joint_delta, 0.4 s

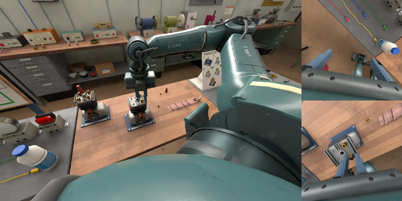R joints 116 60 -111 123 -78 85 -85, 372 -236 179, -1 0 -100, -56 -83 0, 20. L joints 121 76 -103 106 -77 105 -137, 391 391 259, -1 0 -100, 21 -98 0, 110. Torso joints 264. Base. Head -40 45. Camera 91 -52 498, 54 -46 -71, -64 -77 0

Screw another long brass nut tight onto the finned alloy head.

R483502524499497513001500 L501499501499501503500500 T498
